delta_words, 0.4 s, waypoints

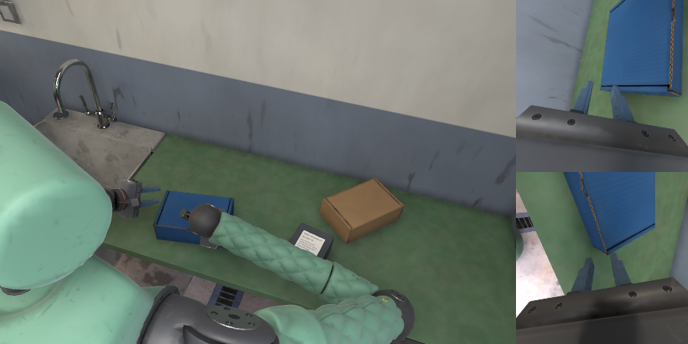R -78 993 743, 12 88 47, 18 -48 86, 30. L -298 973 875, 63 48 61, -14 84 -53, 32. Base. Camera 1111, 3 70 72, 100 -4 0

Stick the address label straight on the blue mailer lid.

R right 105 up 9 near 50 tipaway 9 cw 8 tipright 3 L up 1 away 10 tipnear 22 ccw 22 tipright 6 B500500500
